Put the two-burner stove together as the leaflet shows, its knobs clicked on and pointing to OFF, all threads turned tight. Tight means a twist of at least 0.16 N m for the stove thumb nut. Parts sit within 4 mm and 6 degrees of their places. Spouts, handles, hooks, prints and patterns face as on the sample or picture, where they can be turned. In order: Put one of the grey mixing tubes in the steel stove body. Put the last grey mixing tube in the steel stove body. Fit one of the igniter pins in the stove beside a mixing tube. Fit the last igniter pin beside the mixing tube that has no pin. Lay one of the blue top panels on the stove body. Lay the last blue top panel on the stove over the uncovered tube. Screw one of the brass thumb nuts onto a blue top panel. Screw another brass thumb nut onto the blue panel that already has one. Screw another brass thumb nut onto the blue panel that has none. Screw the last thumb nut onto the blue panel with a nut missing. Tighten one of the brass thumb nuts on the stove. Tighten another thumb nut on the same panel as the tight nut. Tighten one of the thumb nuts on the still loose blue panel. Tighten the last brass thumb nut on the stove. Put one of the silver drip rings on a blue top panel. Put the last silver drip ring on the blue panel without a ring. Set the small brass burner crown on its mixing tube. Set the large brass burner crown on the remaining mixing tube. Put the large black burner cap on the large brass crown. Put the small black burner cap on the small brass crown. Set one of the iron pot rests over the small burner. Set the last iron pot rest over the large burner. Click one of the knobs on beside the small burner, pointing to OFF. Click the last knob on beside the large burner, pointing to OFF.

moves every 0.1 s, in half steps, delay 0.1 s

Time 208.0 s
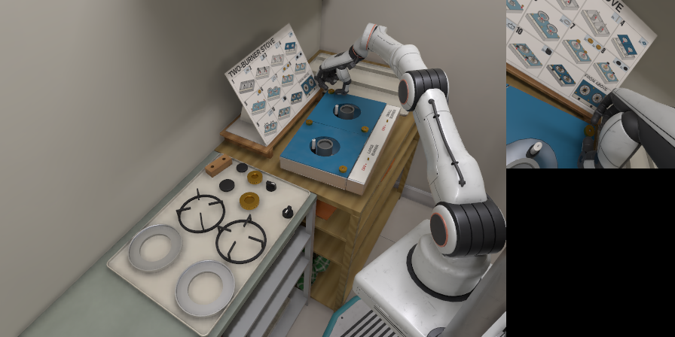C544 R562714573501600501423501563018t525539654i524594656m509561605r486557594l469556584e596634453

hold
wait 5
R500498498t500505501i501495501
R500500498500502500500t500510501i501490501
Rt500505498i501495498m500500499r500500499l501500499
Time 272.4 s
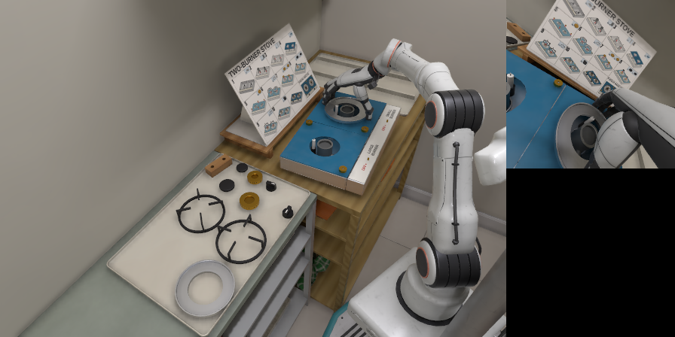C544 R571711540500600503423498563137t520475669i530658672m506658672r483651672l460650644e600628420

Rt501492496i500507495m500508495r500510494l500510493
Rt502491494r500508494l500511492
Rt499493494r500510493
Rt499499499i500502499r500507495l499506495
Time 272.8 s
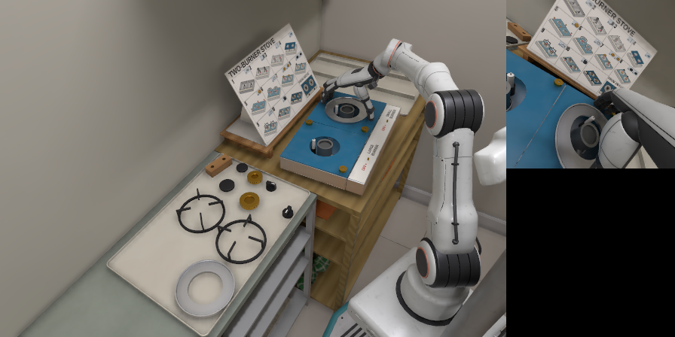C544 R571712540500600502423499563137t522467665i530664667m506665667r482660667l461656639e601628420

Rt500500501
Rl499505496
R500488498
R500472498
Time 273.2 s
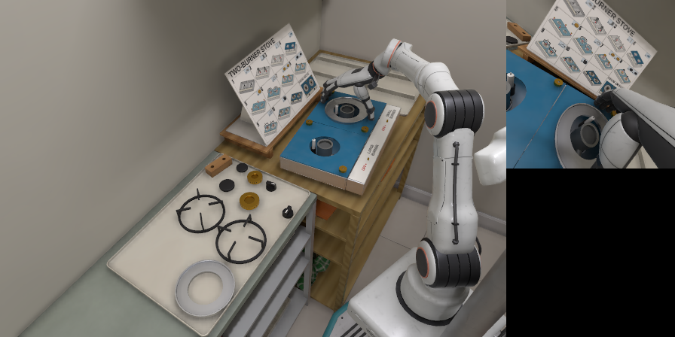C544 R571712540500600502423499563137t521467665i530665666m506666667r482667662l461660637e601628420

R491460485502502500500
R473456460500506500500l500501499
R452462435500508500500
R436476414500510498500
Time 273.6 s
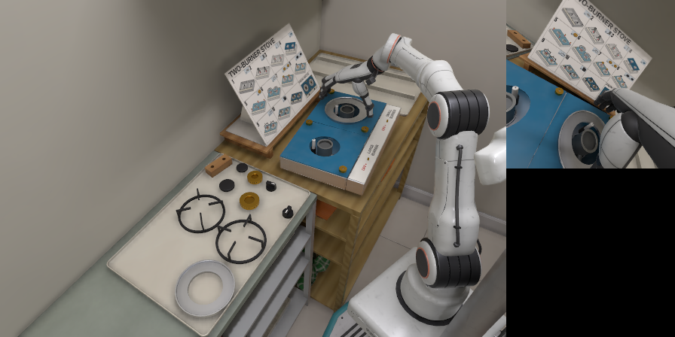C544 R567704535500600503425498566137t521467665i530665666m506666667r482667662l460662635e600625415

R429492403500510498500
R425502399500510500500
R427506399498510500500
R429508401498510500500
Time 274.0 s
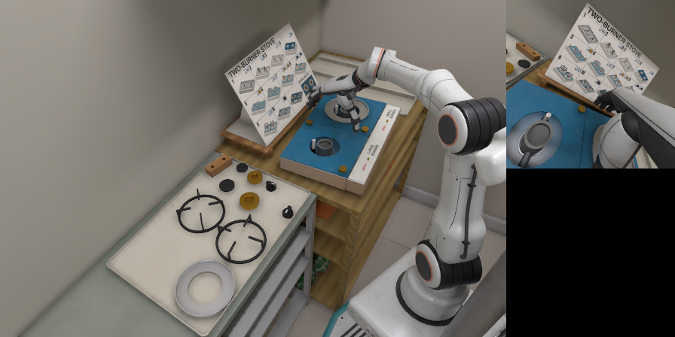C544 R551703514501600503431498572137t521467665i530665666m506666667r482667662l461662635e597617395

R427508401498512502500
R425508399498512502500
R427506401498510500500
R427508401498510500500
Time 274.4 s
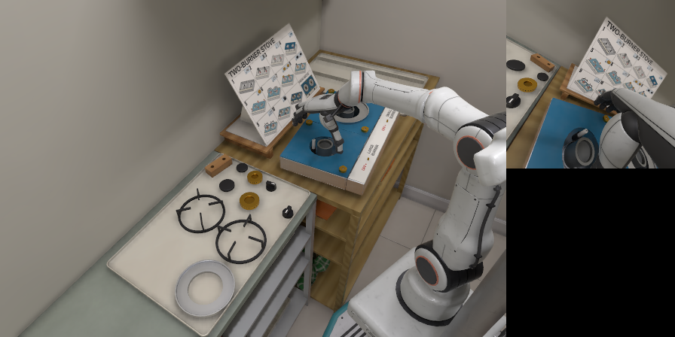C544 R535705492501600503438498578137t521467665i530665666m506666667r482667662l461662635e598613377

R429508403498510502500
R429508403498510502500
R427508403498512500500
R427510403496512500500
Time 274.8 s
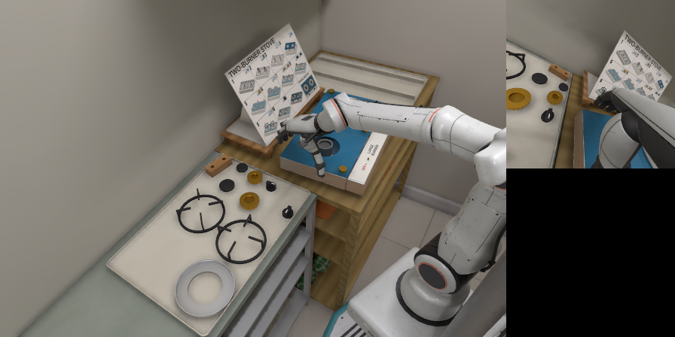C544 R519707471501600504444497583137t521467665i530665666m506666667r482667662l461662635e603613367

R427510403496510502500
R427510401496510502500
R429508403498512502500
R427510403498512500500
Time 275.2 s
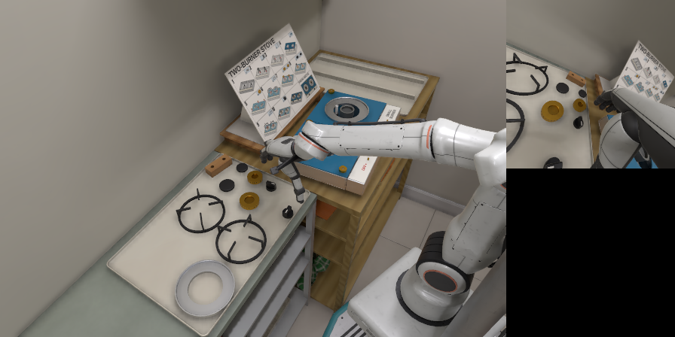C544 R503709449501600504452497588137t521467665i530665666m506666667r482667662l461662635e606613367

R427510403496512500500
R427510405496510502500
R429510405496510502500
R429512403496510500500
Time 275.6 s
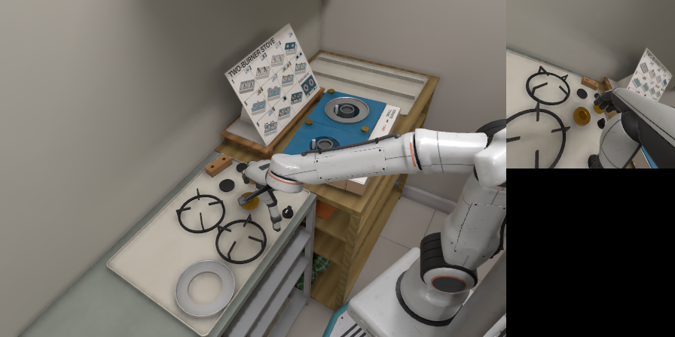C544 R486711427500600504460496592137t521467665i530665666m506666667r482667662l461662635e600613370

R427510403496512500500
R427510405496512500500
R427510401496510500500
R427512403496510500500
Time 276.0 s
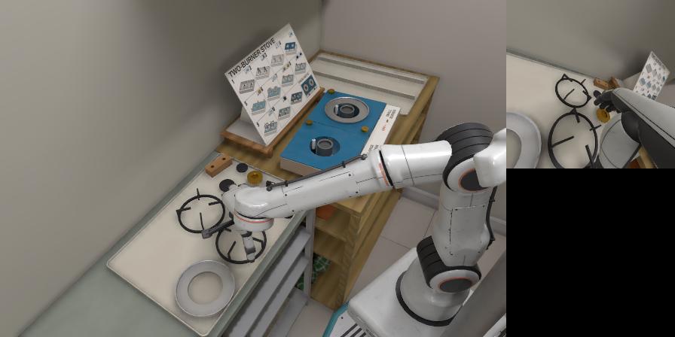C544 R470713405500600504469496595137t521467665i530665666m506666667r482667662l461662635e585614371

R429512405496510500500
R429512405496510500500
R436514414496510502500
R443518424496508502500
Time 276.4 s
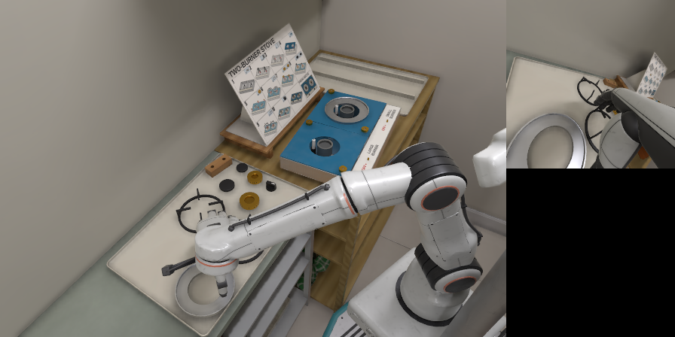C544 R455715384500600503477497597137t521467665i530665666m506666667r482667662l461662635e567620366

R458518445496506500500
R474518466
R487514483498502502500
hold
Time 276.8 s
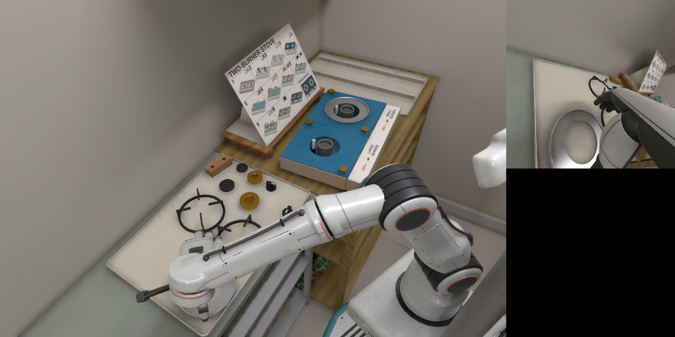C544 R447719373501600503481498598137t521467665i530665666m506666667r482667662l461662635e555626360

hold
hold
hold
hold
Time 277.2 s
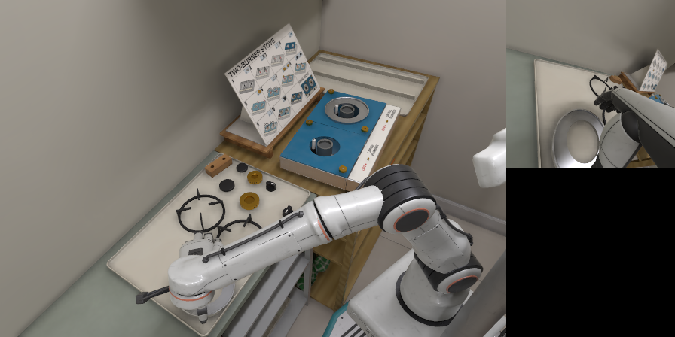C544 R446720372500600502482498598137t521467665i530665666m506666667r482667662l461662635e555627360

hold
R504500504
hold
hold
hold
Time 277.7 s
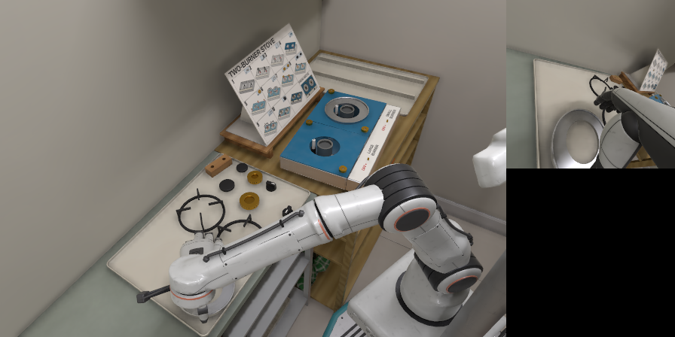C544 R446720373500600502482498598137t521467665i530665666m506666667r482667662l461662635e555626360

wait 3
R502508500
R504518500
R504522500
R502520500
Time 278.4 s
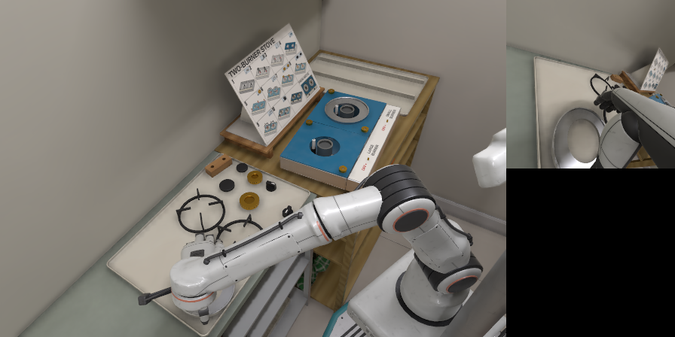C544 R446723373500600502482498598137t521467665i530665666m506666667r482667662l461662635e554627360

R502518500
R502514500
R502508500
hold
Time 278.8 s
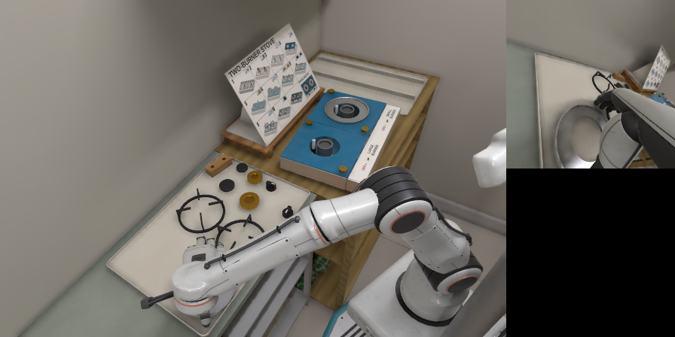C544 R446727372500600502482498598137t521467665i530665666m506666667r482667662l461662635e553628360

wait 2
Rt500505503i500494504m500495504r500494504l500494505
Rt500512507i500488508m500489508r500489508
Rt500512507i500489507m500488508r500489508l499494505
Rt500501500i500499500m500500499r500495503
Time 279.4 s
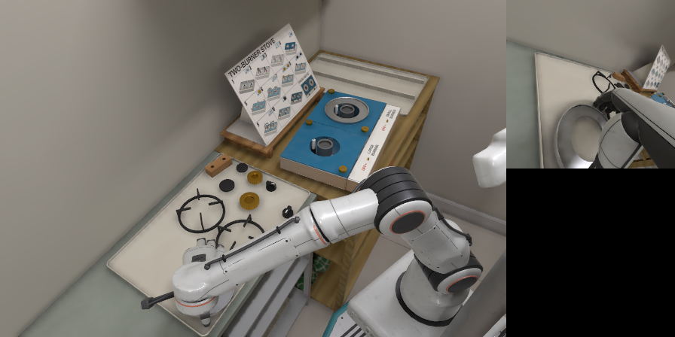C544 R446727372500600502482498598137t521470667i530662669m506663669r482663664l461658638e553628360

Rt501503499i500500498m500504496l500498501
Rt501507501i500498499m500502497
Rt500508502i500497501
Ri500495502m500498501r500500501l500499501
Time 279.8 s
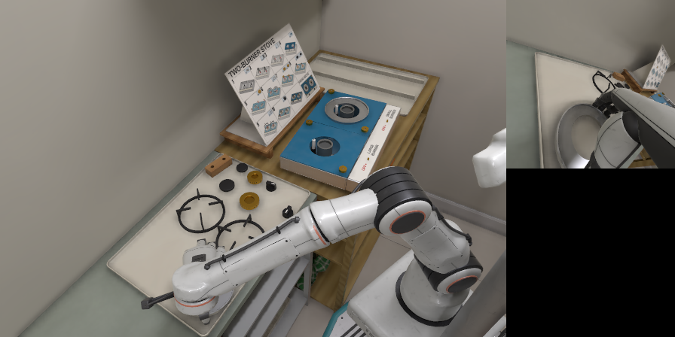C544 R446727372500600502482498598137t522477669i530658671m506660670r482656669l460653642e553628360

R502496500i500492503m500497501r500499501
R502494500t499504501
hold
Ri499492503m500497501r500499500l500499500
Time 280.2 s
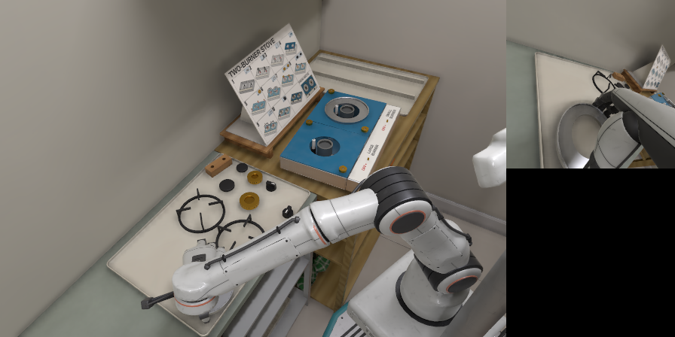C544 R446727372500600502482498598137t522479670i530658671m506659671r483655670l460652642e553628360

hold
hold
hold
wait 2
R502480502
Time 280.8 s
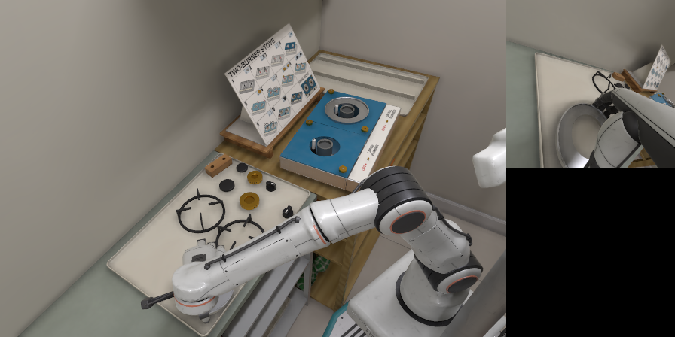C544 R446727372500600502482498598137t521479671i530658671m506659671r483655670l460651643e553628360

R504462504500498500500
R513442513
R526432528500496500500
R542436551500492500500
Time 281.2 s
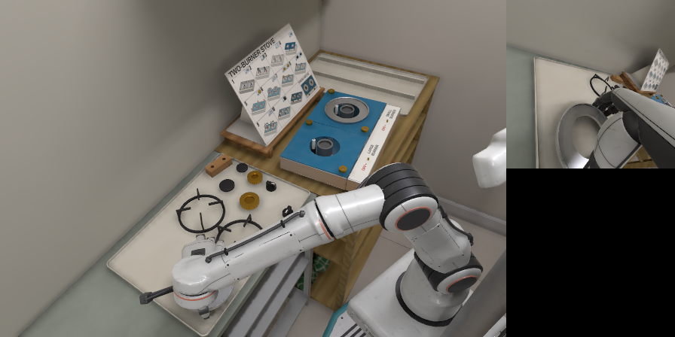C544 R447720373500600502481498598137t521479671i530658671m506659671r483655670l460651643e556626361

R555452570500488500500
R563466578500488498500
R568474580500488500500
R566484580500486500500
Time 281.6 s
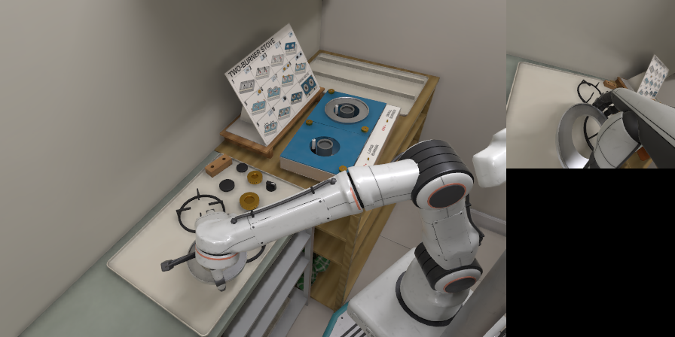C544 R458709387500600501473499596137t521479671i530658671m506659671r482655670l460651643e572618367

R566488580502486500500
R568488582502488500500
R568488582502488500500
R568488582502488498500
